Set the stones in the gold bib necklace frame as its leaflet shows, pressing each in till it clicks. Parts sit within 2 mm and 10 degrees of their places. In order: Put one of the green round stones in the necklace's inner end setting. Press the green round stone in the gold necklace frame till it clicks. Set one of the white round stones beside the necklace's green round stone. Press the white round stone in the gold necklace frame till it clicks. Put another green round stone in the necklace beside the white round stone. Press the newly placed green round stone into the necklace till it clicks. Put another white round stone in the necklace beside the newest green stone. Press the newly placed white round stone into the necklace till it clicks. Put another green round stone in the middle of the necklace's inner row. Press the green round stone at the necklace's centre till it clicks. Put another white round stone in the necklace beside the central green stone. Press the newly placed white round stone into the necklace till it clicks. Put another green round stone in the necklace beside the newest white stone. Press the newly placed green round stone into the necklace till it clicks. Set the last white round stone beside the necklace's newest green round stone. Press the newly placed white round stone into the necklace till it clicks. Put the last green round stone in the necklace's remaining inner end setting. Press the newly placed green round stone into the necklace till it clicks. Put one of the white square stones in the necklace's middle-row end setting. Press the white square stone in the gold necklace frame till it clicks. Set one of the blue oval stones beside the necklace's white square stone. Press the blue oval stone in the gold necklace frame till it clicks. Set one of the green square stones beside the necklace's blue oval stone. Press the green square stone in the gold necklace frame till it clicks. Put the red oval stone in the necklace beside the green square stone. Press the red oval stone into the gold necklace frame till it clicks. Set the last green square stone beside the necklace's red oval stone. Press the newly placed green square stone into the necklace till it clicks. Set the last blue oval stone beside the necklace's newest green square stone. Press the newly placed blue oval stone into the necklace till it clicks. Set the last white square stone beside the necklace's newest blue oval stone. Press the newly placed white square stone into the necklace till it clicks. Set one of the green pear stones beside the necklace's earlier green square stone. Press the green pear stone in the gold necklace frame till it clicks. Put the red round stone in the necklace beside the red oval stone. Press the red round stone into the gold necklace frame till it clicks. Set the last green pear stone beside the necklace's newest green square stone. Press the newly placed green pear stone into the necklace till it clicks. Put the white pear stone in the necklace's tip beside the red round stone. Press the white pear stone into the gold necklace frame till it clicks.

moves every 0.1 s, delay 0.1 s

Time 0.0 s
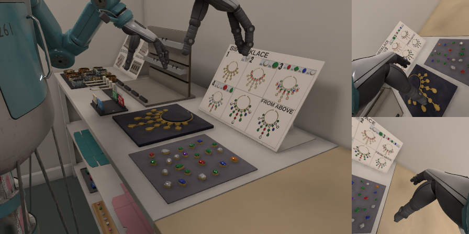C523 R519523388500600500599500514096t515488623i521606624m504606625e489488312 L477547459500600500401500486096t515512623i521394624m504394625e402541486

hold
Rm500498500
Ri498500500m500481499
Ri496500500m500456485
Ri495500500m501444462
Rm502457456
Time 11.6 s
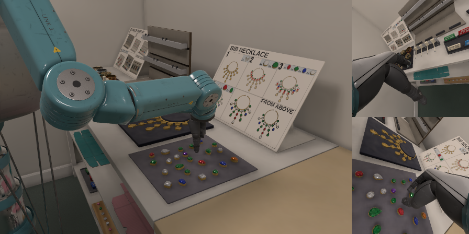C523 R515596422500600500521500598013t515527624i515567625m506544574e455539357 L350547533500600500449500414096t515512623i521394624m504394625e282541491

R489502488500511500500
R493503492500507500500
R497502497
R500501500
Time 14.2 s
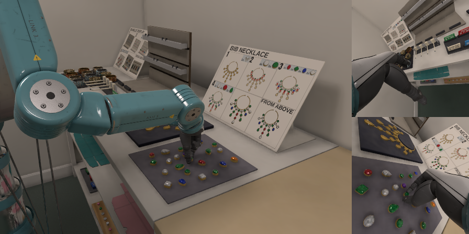C523 R510603417500600500535500594004t515533625i516559625m506544573e446542355 L350547533500600500449500414096t515512623i521394624m504394625e282541491

R496483517t500507498m500500497
R493483531m500500497
R490486542e506510519
R489490547i501493498m500500497e506512525
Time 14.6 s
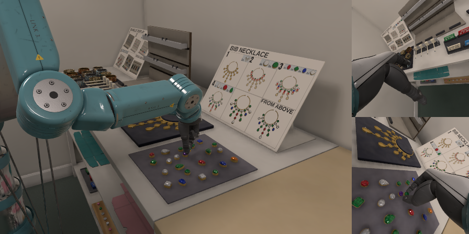C523 R509597424500600500535500594003t515534624i516560626m506544569e448542356 L350547533500600500449500414096t515512623i521394624m504394625e282541491

R489493549e507512529
R489494549e507511531
R488496549e506511534
R488496549e504510536
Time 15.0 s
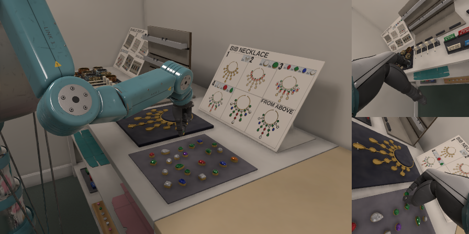C523 R504594444500600500535500594003t515534624i516560626m506544567e451547368 L350547533500600500449500414096t515512623i521394624m504394625e282541491

R489497549
R489498549
R488499549
R488500549
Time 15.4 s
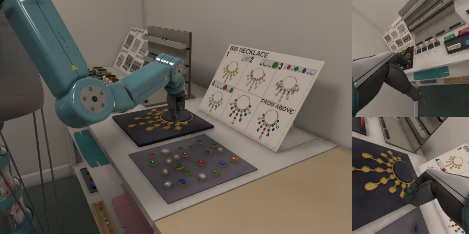C523 R500593465500600500535500594003t515534624i516560626m506544566e453551384 L350547533500600500449500414096t515512623i521394624m504394625e282541491

R488501549
R489501549
R489502549
R489503549501499500500
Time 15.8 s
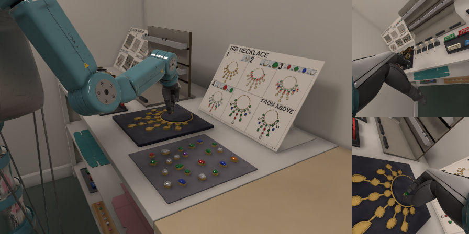C523 R495593486500600500535500594003t515534624i516560626m506544566e453551402 L350547533500600500449500414096t515512623i521394624m504394625e282541491

R489505545
R490507540
R493509526e501492521
R497509513e504495509
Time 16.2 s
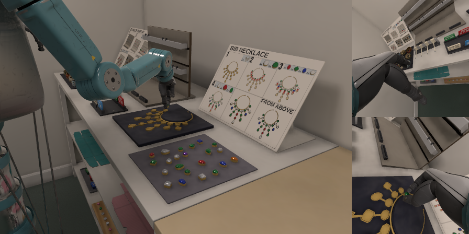C523 R491595506499600500534500594003t515534624i516560626m506544566e452548419 L350547533500600500449500414096t515512623i521394624m504394625e282541491

R500507503e503498502
Re501500500
R500501500
hold
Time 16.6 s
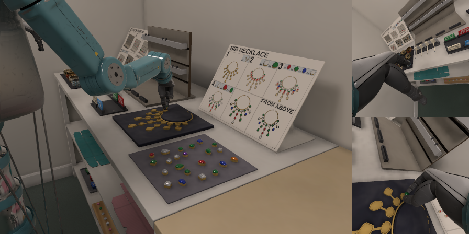C523 R490598509500600500534500594003t515534624i516560626m506544566e453546421 L350547533500600500449500414096t515512623i521394624m504394625e282541491

hold
hold
R500502499
R500504499
R500505499
